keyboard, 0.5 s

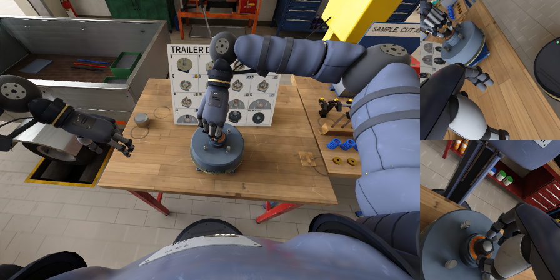R 24 386 286, -1 100 -1, -23 -1 -97, 18, tips 15 24 124, 15 70 125, 6 43 74, -10 40 66, -22 39 59. L -290 406 234, 0 100 0, -100 0 4, 75, tips 15 -2 124, 24 -92 125, 6 -92 125, -10 -40 66, -21 -39 60. Base. Head -7 56. Camera 1393, 0 83 56, 100 0 0

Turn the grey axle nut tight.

R> s1 q47 x3 thumb 0 4 0 index 0 -4 0 L> x1
